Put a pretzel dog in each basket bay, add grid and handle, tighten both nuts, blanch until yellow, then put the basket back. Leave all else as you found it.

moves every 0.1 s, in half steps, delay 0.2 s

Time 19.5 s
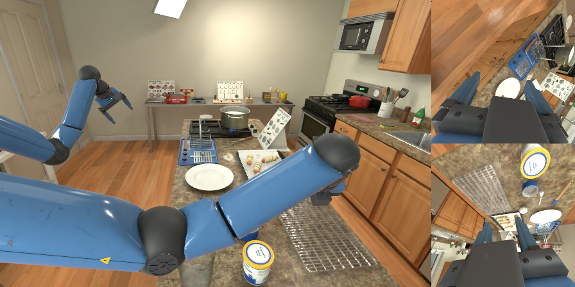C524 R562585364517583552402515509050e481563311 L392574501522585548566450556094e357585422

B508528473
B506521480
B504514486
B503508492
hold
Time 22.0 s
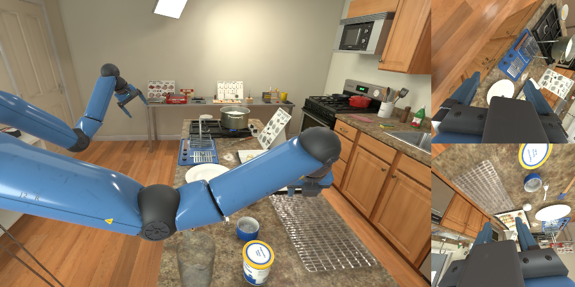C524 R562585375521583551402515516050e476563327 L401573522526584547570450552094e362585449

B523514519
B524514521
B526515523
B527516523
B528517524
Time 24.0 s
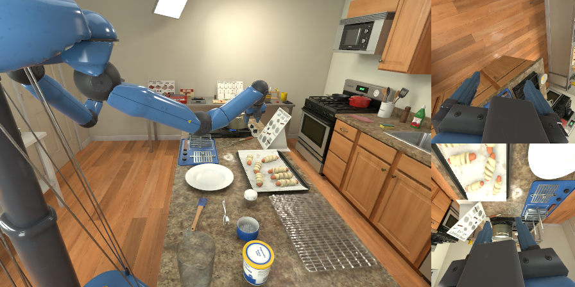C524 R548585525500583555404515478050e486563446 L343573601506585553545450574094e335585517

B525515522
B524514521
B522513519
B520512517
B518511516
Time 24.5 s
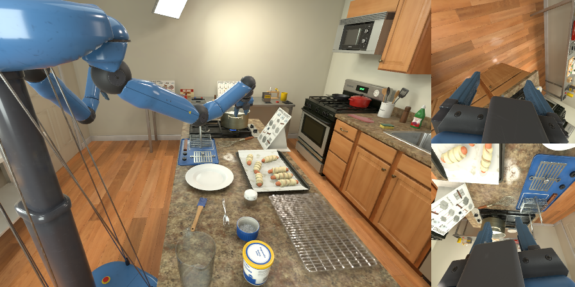C524 R536585556495583555406515470050e482563473 L326573615502585553539450578094e325585530

B517509514
B515508512
B512507510
B510506509
B508505507
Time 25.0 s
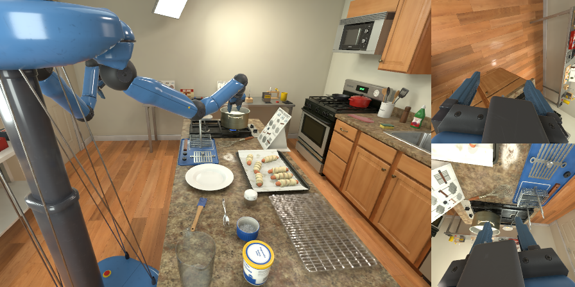C524 R528585577492583555408515465050e478563492 L315574623499585553534450580094e318585539

B505503505
B503502502
hold
hold
hold
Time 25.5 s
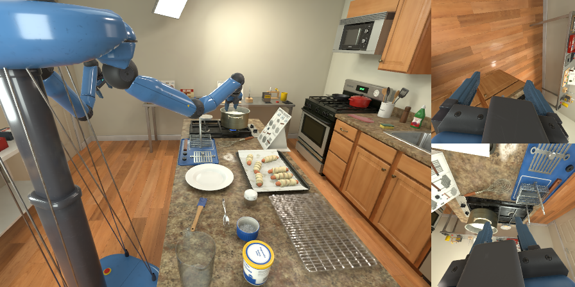C524 R525585583491583555408515463050e476563499 L310574626498585553533450580094e314585543

hold
hold
hold
R500502500 L500502500
R500512500e500512500 L500512500e500512500
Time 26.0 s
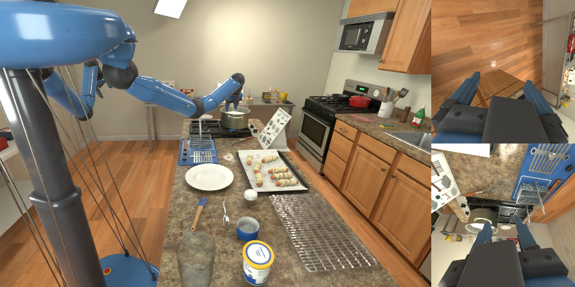C524 R525585583491583555408515463050e476563499 L311573626498585553533450580094e314585543

R499528497e500530500 L501528498e500530500
R498542499e500542500 L501542498e499542497
R502550501e498544499 L500548500e501546496
R502548501e498542499 L499548502e499544497
R500540500e500540500 L497542501e500540500
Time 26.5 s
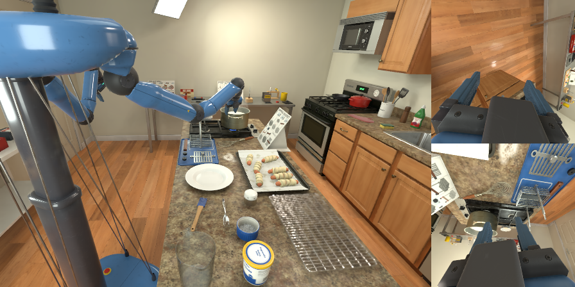C524 R525593583491583555408515463050e475569499 L311581626498585553533450580094e315590542

R498534499e500540500 L498536499e499538502
R498524499e502536501 L499526497e500534507
R498510499 Le500518507
hold
R501500498
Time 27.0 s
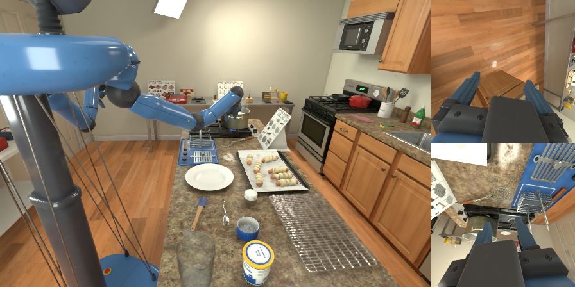C524 R525603583491583555408515463050e475580499 L311591626498585553533450580094e314602542

hold
hold
R507508490500504500500
R514518478499506502500
R525532459498512503500
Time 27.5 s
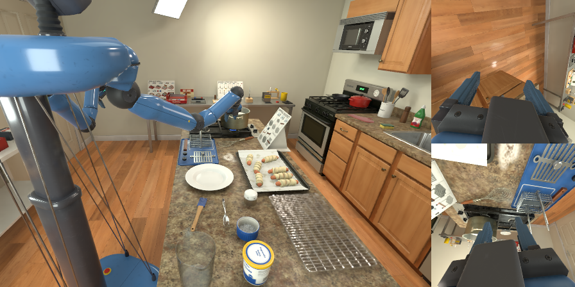C524 R525603583492583555408515463050e476580499 L311591626498585553533450580094e314602543

R536544442499518504500
R543554432499520504500
R545554429499520504500
R543556428497522505500
R543556428497522505500
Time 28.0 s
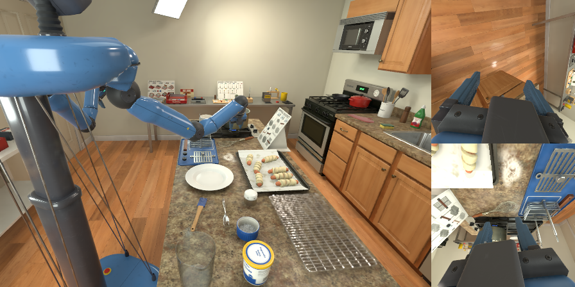C524 R534614569497584555403511477050e476588491 L311591626498585553533450580094e314602543

R545556429497522505500
R545558429497522505500
R543558428498522506500 L500500500
R545556429499522504500
R546556427498520503500
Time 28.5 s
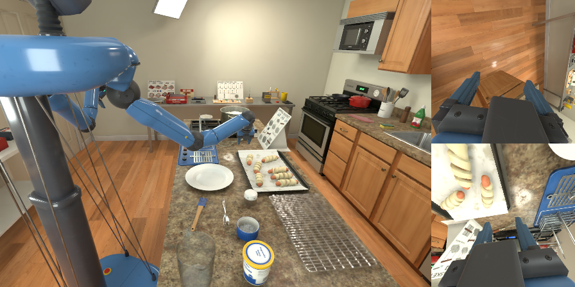C524 R546630549503585552400505498050e477596479 L311591626498585553533450580094e314602543

R544556426497520505500
R541552431497520505500
R539550437498520503500
R528536454499516502500
R517522471499510502500
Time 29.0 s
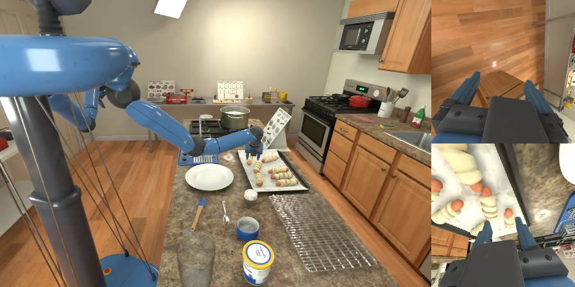C524 R558646529509586550402501517050e479598470 L311591626498585553533450580094e314602543

R507510486
hold
hold
hold
hold
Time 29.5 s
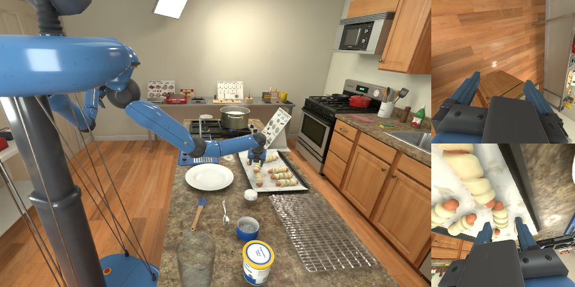C524 R562650523511587549403500523050e480598467 L311591626498585553533450580094e314602543

R502498482
R505498460500498500500
R509500432500496500500
R512500407500496500500
R515498395500496500500
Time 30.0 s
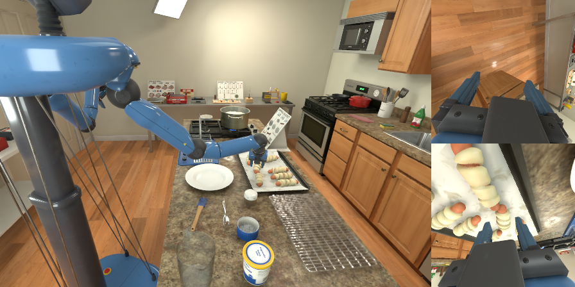C524 R562650517511587549403500522050e480599465 L311591626498585553533450580094e314602543

R514498392500496500500
R514500392500496500500
R514500392500496500500
R513500394500496500500
R513500401500496500500
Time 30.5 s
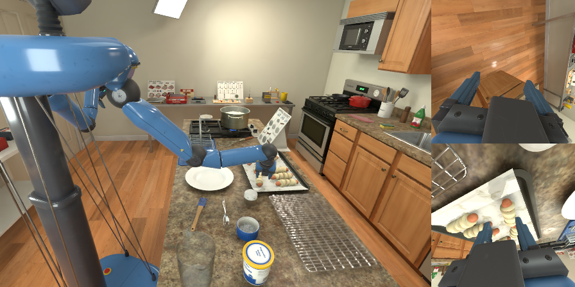C524 R566650488509587549402500519050e481601452 L311591626498585553533450580094e314602543

R509498425
R506498451
R503500478
R502500494
hold
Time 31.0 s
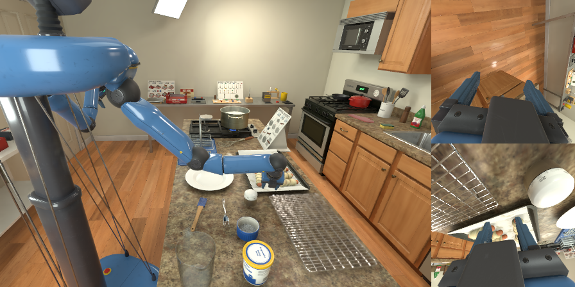C524 R569650467508586550401500517050e484598442 L311591626498584553533450580094e314602543

hold
R497494515
R496490535498498499500
R491486564499498497500
R487480585
